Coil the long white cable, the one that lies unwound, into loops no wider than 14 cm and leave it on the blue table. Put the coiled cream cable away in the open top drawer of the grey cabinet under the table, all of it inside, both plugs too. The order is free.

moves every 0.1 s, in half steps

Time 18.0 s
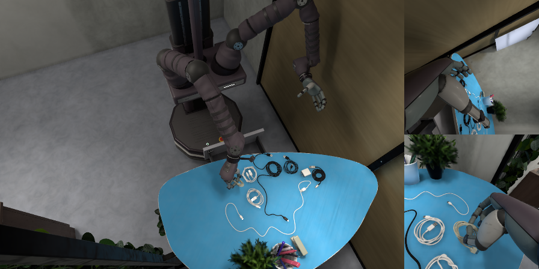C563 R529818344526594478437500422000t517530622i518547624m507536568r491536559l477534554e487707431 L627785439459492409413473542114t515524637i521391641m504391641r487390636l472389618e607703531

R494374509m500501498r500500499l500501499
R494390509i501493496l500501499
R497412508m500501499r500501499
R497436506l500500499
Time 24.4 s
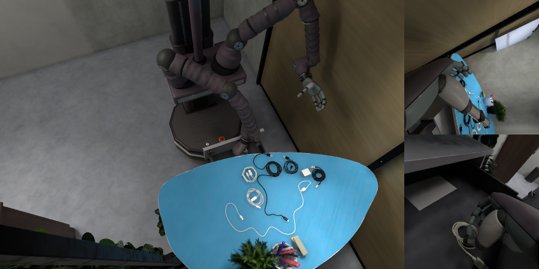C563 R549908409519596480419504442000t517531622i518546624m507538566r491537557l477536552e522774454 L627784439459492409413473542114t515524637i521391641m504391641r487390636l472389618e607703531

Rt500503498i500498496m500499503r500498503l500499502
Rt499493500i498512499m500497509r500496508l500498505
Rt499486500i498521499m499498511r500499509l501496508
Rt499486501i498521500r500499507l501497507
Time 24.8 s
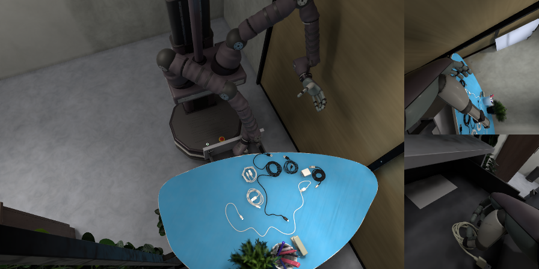C563 R550909410520596480419505442009t516523622i516559623m507535575r491533565l478533557e522775454 L627784439459492409413473542114t515524637i521391641m504391641r487390636l472389618e607703531

Rt499491500i499511500m500500505r500499506l500499505
hold
hold
hold
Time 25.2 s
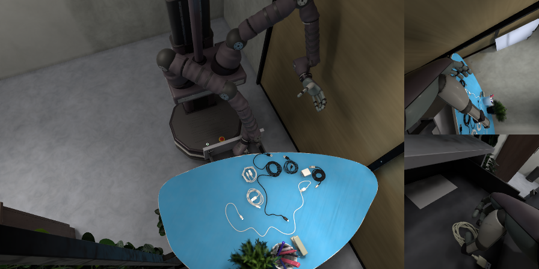C563 R550909410520596480419505442023t515514622i515570623m507535580r491532570l478532562e522775454 L627785439459492409413473542114t515524637i521391641m504391641r487390636l472389618e607703531

hold
hold
hold
hold
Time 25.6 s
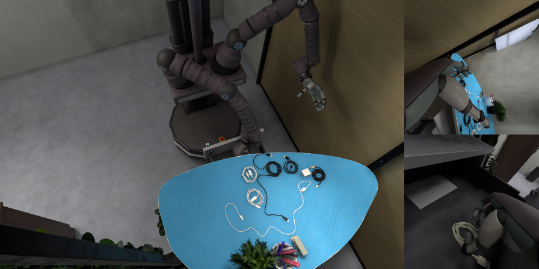C563 R550909410520596480419505442023t515514622i515570623m507535580r491532571l478532562e522775454 L627785439459492409413473542114t515524637i521391641m504391641r487390636l472389618e607703531

hold
hold
R502478502500500498500
R505456505
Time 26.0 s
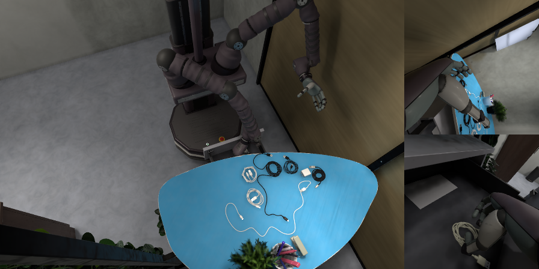C563 R549908410520596480419505442023t515514622i515570623m507535580r491532571l478532562e522774454 L627785439459492409413473542114t515524637i521391641m504391641r487390636l472389618e607703531

R507418507499502496500e520414511
R501388506497502495500t500505500i500495500
R491360505494504497500
R484344501494502497500i500495500
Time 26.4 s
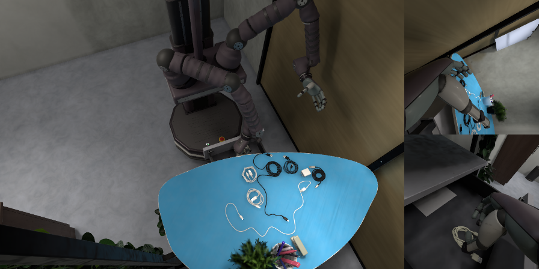C563 R550893410522595478418506442017t515518622i515566623m507535580r491532571l478532562e525758456 L627785440459492409413473542114t515524637i521391641m504391641r487390636l472389618e607703531

R480336501494502497500i500495500e493338519
R478332498493502495500t500501500e484342524
R480332499493502495500t500501500i500498500e473346528
R480332499493502493500t500504500i500499500e461350528
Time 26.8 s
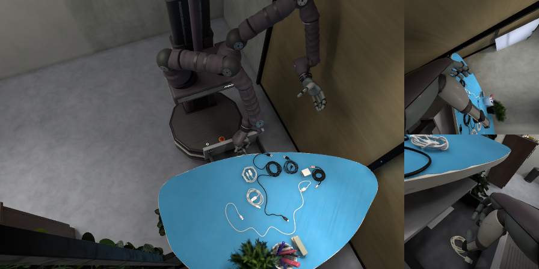C563 R548866410524594475418506443013t515520622i516561623m507535580r491532571l478532562e523732460 L627784439459492409413473542114t515524637i521391641m504391641r487390636l472389618e608703531

R482332499493500493500t500501499i500497499r500500499e449356526
R480332499493500493500t501502500i500499500e439360528
R480332499491500494500t500502499i500497499m500500499
R481334493491500494500t501501500i500501500m500500501
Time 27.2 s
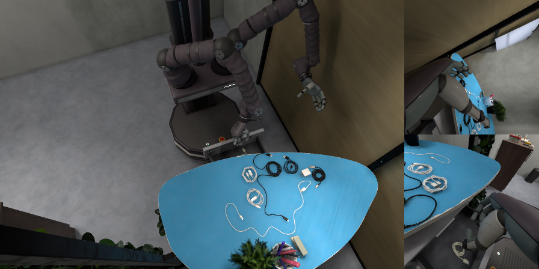C563 R545839409528591471418507443009t516523621i516559622m507535579r491532570l478532562e514709465 L627784439459492409413473542114t515524637i521391641m504391641r487390636l472389618e607703531

R485348469491500492500m500500501
R487370433489502492500r500500501e432426495
R491406393487502492500e455464476
R496438364487502494500e477496458
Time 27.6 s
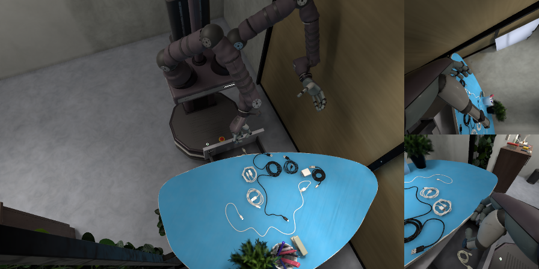C563 R543817400532588466418507443010t516523621i516561622m507535580r491532570l478532562e503695465 L627784439459492409413473542114t515524637i521391641m504391641r487390636l472389618e607703531

R499462346487502494500e491520444
R498476338487502496500
R494490337487502496500
R492502337487502496500
